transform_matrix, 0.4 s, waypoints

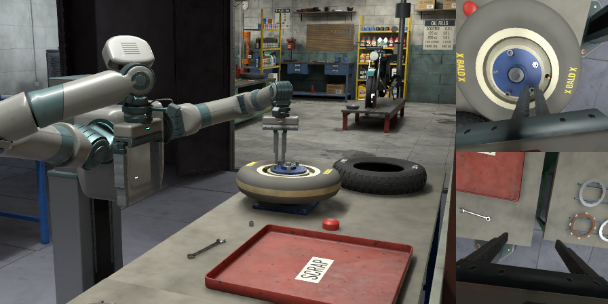R 392 -447 1011, 0 0 -100, 0 -100 0, 128. L 436 423 915, 0 0 -100, -96 -27 0, 12. Base. Camera 1064 -1474 1354, -40 90 -20, 91 40 0
right matrix: 1.000 0.001 -0.002 0.392 0.001 -1.000 0.001 -0.447 -0.002 -0.001 -1.000 1.011; gripper: 0.128
left matrix: 0.267 -0.964 0.000 0.436 -0.964 -0.267 -0.002 0.423 0.002 0.000 -1.000 0.915; gripper: 0.012
base: 0.000 0.000 0.000

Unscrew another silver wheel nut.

right matrix: 1.000 0.001 -0.001 0.392 0.001 -1.000 0.001 -0.446 -0.001 -0.001 -1.000 1.011
left matrix: 0.274 -0.962 -0.001 0.436 -0.962 -0.274 0.000 0.424 0.000 0.001 -1.000 0.915; gripper: 0.022
